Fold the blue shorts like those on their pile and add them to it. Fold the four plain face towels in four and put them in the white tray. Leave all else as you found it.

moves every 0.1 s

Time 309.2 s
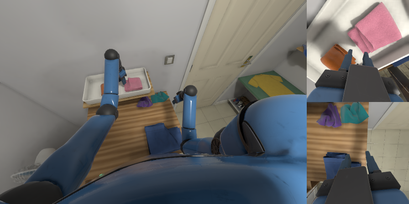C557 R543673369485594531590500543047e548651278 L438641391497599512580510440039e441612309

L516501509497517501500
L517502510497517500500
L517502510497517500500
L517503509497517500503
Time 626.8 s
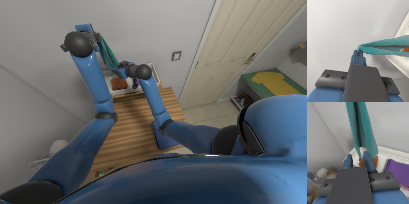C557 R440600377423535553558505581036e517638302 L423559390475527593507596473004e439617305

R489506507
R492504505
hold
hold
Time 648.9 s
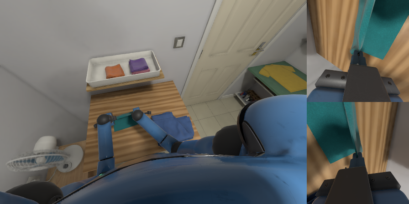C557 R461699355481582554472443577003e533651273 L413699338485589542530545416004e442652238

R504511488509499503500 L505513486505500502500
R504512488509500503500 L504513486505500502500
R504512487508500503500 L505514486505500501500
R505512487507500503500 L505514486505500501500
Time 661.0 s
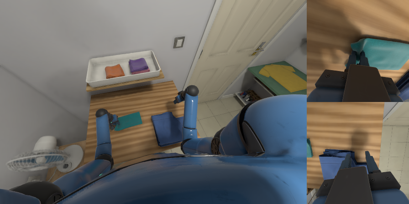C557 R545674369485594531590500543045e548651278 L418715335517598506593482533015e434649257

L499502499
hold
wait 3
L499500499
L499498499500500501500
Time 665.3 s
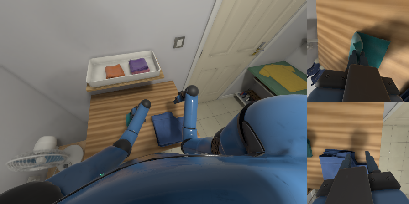C557 R546674369485594531590500543045e548651278 L451702346443582496578556528013e458641275

L509507503497499506500
L508507502497499506500
L507507502498500505500
L507507502498500504500
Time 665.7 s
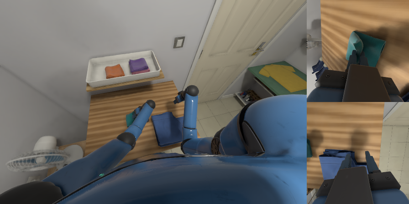C557 R546674369485594531590500543045e548651278 L454706347436576492573564526013e463636282

L506506502498499503500
L505505502498499503500
L505505502499500503500
L505503501499500502500
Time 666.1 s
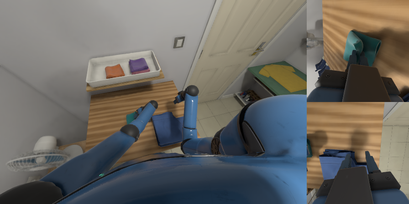C557 R546674369485594531590500543045e548651278 L457708348432573490569568525013e468628290

L504503501499500502500
L502502500e513470525
Le507482514
L500500499
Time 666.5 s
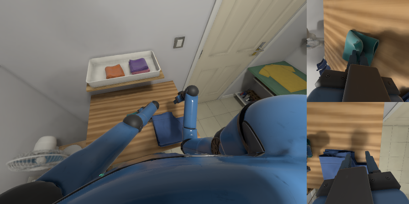C557 R545674369485594531590500543045e548651278 L458710349431571489567570524013e473618298

hold
hold
L500499500499500500510e498507496
L500498500499500500515e496512492
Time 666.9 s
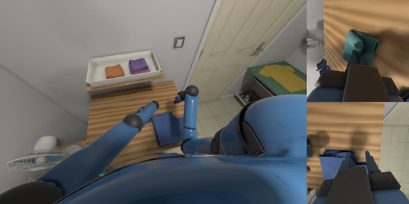C557 R546674369485594531590500543045e548651278 L458709349431571488568570524013e472618298

L500497500e496513491
L500497500e496511491
L500498499e498507495
hold
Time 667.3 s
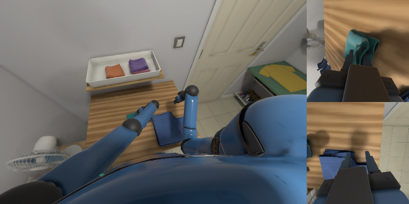C557 R546674369485594531590500543045e548651278 L458708349431571488568570524028e471623295

L503497501501501500500
L507494502502501499503
L511489501504502499500
L512484501505503498510
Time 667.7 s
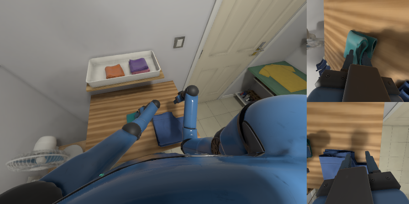C557 R546674369485594531590500543045e548651278 L461705349431572492569568525028e470628289

L508481500505502494500
L503480500504501490519
L500481500504500488500
L500484500504499486505
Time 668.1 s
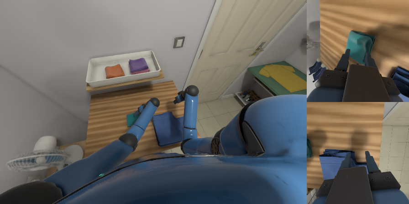C557 R546674369485594531590500543045e548651278 L463697350442581499578556528048e464637279

L500492500502499485500
L500501501501499484505
L500508501501498483500
L501511501501498484500
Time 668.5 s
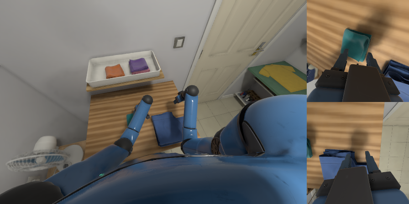C557 R546674369485594531590500543045e548651278 L463696350464593500589535531058e458641275

L500511501501498487500
L500509501501499491500
L500506501
L500502500500500499503
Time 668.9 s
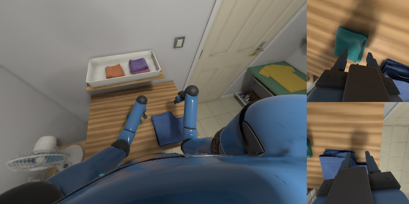C557 R546674369485594531590500543045e548651278 L464701350477597501592522533058e455643273

hold
hold
hold
hold
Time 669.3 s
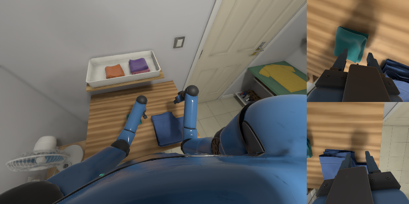C557 R546674369485594531590500543045e548651278 L463700350477597501592521533061e454643273

hold
L500503500500500499500
L499508499499500498500
L498512499498499498500
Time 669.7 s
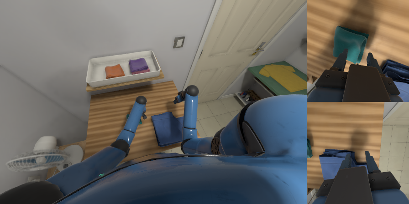C557 R546674369485594531590500543045e548651278 L463702350478598500592520532061e454643273

L497514500498499498500
L497515500499500497500
L497515499499500497500
L497515498498499497500
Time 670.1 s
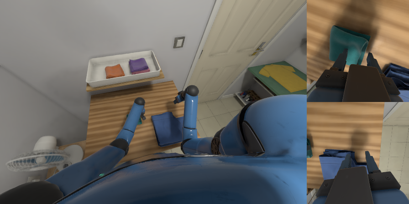C557 R546674369485594531590500543045e548651278 L462710350483598497593517533061e453642274

L497514499498499497500
L498511500
L498508500499500499500
L499504499499500499500
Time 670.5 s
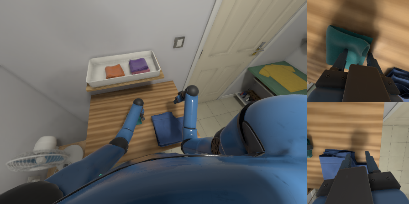C557 R546674369485594531590500543045e548651278 L461714350485599495593516533061e452641276

hold
hold
hold
L500503500500500501500
L500503500499500502500
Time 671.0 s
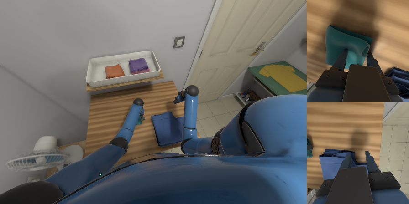C557 R546674369485594531590500543045e548651278 L461715350485599495593516533061e453641276

hold
hold
L499501499
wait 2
L500501499500500500497
L499501499
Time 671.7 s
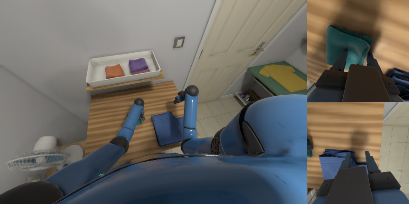C557 R546674369485594531590500543045e548651278 L461715350483598494593518533061e453641277

L498502499500500500496
L497502499500500501500
L497501498
L498501498499500501496
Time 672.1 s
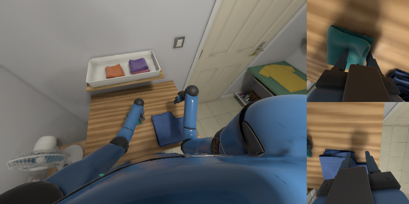C557 R546674369485594531590500543045e548651278 L460715349482598494592519533053e453641277

L497502499499500502500
L498502499499500502496
L497501498
L497501498500500501496
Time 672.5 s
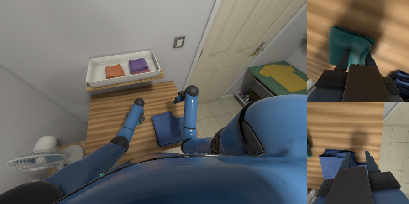C557 R545674369485594531590500543045e548651278 L459715349480598493592522533049e453640278

L497501499499500502500
L498501499499500502496
L498501499499500502500
L498501499499500503496
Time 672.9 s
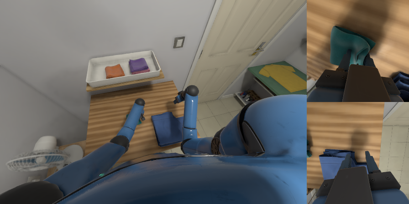C557 R546674369485594531590500543045e548651278 L458715349476597491591526532038e454640278

L497501499499500503500
L498501499499500503496
L497501498499500503500
L497501498499500503496
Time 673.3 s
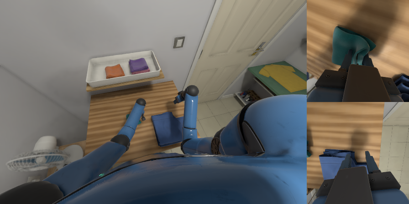C557 R546674369485594531590500543045e548651278 L457714348471595490590531532031e454639279

L498501499499500504500
L499501499499500503496
L499502499
L499502499500500500496
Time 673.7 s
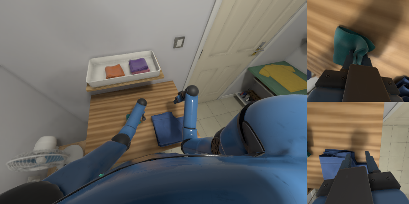C557 R545674369485594531590500543045e548651278 L456715348468594489589534532026e455638280

hold
L500501500500500500496
hold
L500502499
L500502499500500499496
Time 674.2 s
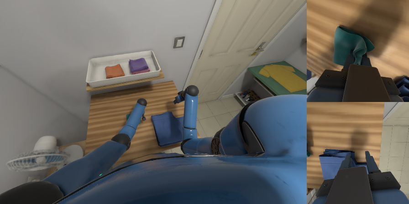C557 R546674369485594531590500543045e548651278 L457714348468594489589534531025e455638280

hold
hold
hold
L500501500500500500496
hold
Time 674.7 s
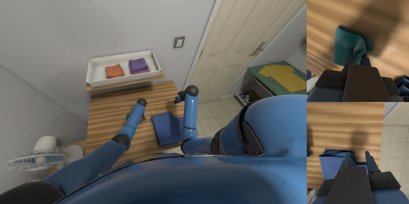C557 R546674369485594531590500543045e548651278 L457714348468594489589534531023e455639280

L500502500500500500506
hold
hold
hold
L499497499500500499500
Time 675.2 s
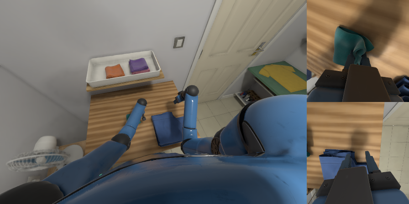C557 R546674369485594531590500543045e548651279 L457714348468594489589534531022e455638281

L498492499500500498500
L497487499501500497507
L497481499501500496507
L496477498502500496500
